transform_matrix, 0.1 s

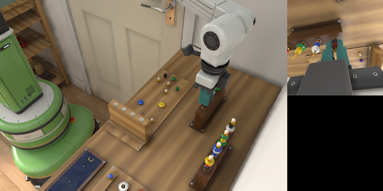R 895 112 130, 0 0 -100, -7 -100 0, 12. Base. Camera 1015 -381 688, -38 55 -75, 84 54 -3
matrix: 0.998 -0.068 -0.001 0.895 -0.068 -0.998 -0.004 0.112 -0.001 0.004 -1.000 0.130; gripper: 0.012
base: 0.000 0.000 0.000

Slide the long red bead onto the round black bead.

matrix: 0.998 -0.068 -0.001 0.896 -0.068 -0.998 -0.004 0.112 -0.001 0.004 -1.000 0.129; gripper: 0.022
